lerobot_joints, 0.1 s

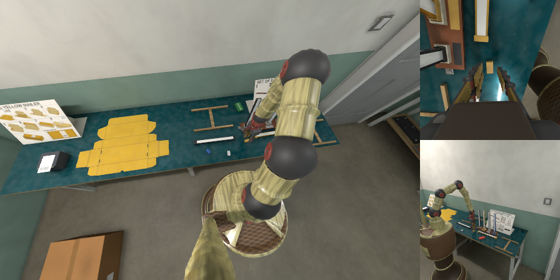R joints 22 25 35 106 0 14 60, 450 -171 792, 0 0 -100, -99 -14 0, 37. Torso joints 252. Base. Head -9 64. Camera 38 180 1722, 43 -6 -90, -15 -99 0
{"j1.pos": 22.2, "j2.pos": 24.9, "j3.pos": 34.9, "j4.pos": 106.1, "j5.pos": -0.3, "j6.pos": 13.8, "j7.pos": 60.2, "grip.pos": 28, "t1.pos": 252.1, "forward.pos": 0.0, "left.pos": 0.0, "turn_left.pos": 0.0, "pan.pos": -8.6, "tilt.pos": 64.2}

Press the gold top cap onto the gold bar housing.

{"j1.pos": 22.2, "j2.pos": 26.6, "j3.pos": 35.6, "j4.pos": 105.0, "j5.pos": -0.3, "j6.pos": 12.4, "j7.pos": 60.2, "grip.pos": 28, "t1.pos": 252.1, "forward.pos": 0.0, "left.pos": 0.0, "turn_left.pos": 0.0, "pan.pos": -8.6, "tilt.pos": 64.2}
